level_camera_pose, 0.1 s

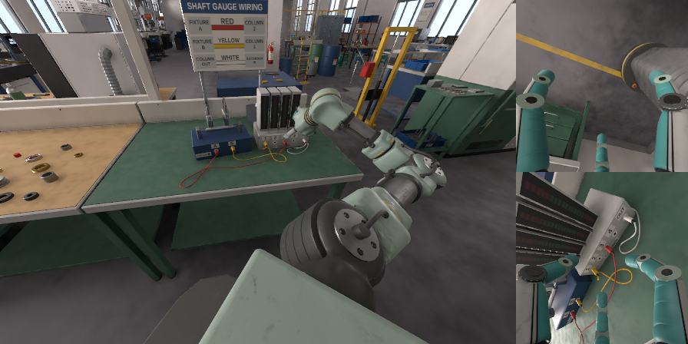R 159 321 660, -13 64 75, 11 76 -64, 77, tips 0 -47 147, 41 23 147, -40 23 147. L -503 292 -204, 0 100 0, 50 0 87, 142, tips 0 82 147, 71 -41 147, -71 -41 147. Base. Head -60 40. Camera 491, 0 64 77, 100 0 0
R540580415487564575511576436077t500500500i500500500m500500500 L374573199500600500550500587142t500500500i500500500m500500500 B500500500 E500500

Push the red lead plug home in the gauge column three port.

R541573409487565575511576436078i501500500
